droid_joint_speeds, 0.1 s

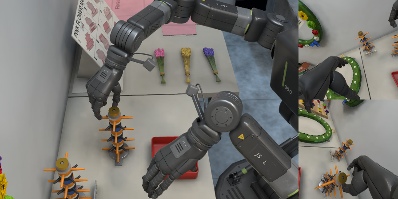R joints 116 31 -92 71 90 -65 17, 666 -142 203, 1 -1 -100, 91 42 1, 28, tips 12 18 124, 15 77 125, 6 44 74, -10 40 66, -22 39 59. L joints 102 31 -61 90 61 -99 49, 599 146 239, 0 0 -100, -100 0 0, 96, tips 15 12 123, 21 -106 124, 4 -106 125, -13 -107 122, -28 -104 102. Torso joints 184. Camera 810 561 973, -25 -65 -72, -93 37 -1

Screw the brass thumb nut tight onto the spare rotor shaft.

[0.02, 0.11, 0.01, 0.20, -0.03, -0.02, 0.10, 0.68, 0.000, 0.000, 0.000, 0.000, 0.000, 0.000, 0.000, 0.000, 0.000, 0.000, 0.000, 0.000, 0.000, 0.000, 0.000, 0.00, -0.01, 0.00, -0.01, 0.00, 0.00, 0.00, 0.00, 0.000, 0.000, 0.000, 0.000, 0.000, 0.000, 0.000, 0.000, 0.000, 0.000, 0.000, 0.000, 0.000, 0.000, 0.000, 0.000]
